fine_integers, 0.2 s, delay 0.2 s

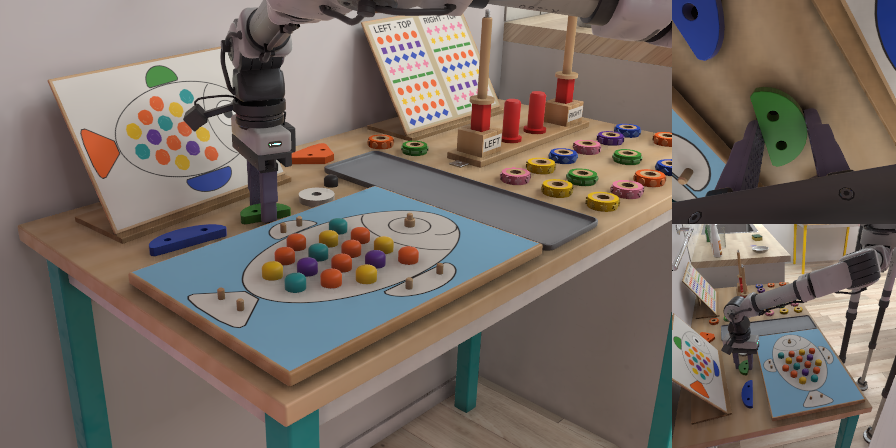R 808 -36 784, 1 1 -100, 78 -63 0, 36. Base. Camera 254 837 1200, 41 -82 -40, -89 -45 -1
80804,-3636,78385,-28325,-13498,-131,3631,0,0,0

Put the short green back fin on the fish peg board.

80721,-3560,79950,-28295,-13559,-130,2631,-5,1,-1
